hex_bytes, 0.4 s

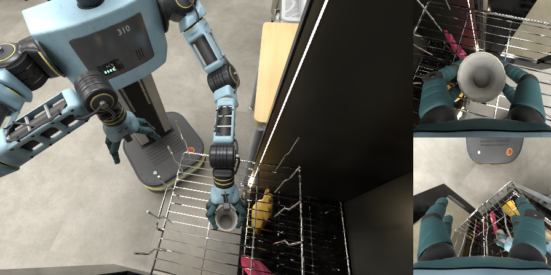R -244 531 294, 0 100 0, 83 0 56, 112, tips 19 -66 131, 19 66 131, -19 66 131, -19 -66 131. L 19 697 103, 3 77 -64, -100 1 -3, 49, tips 19 32 131, 19 -34 131, -19 -33 131, -19 33 131. Camera 771, -5 86 50, 100 6 0

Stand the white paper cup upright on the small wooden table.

8008008008008008000008008008008008008008008008008008008008088087887F2804817B14800800800800800800800800800800800800
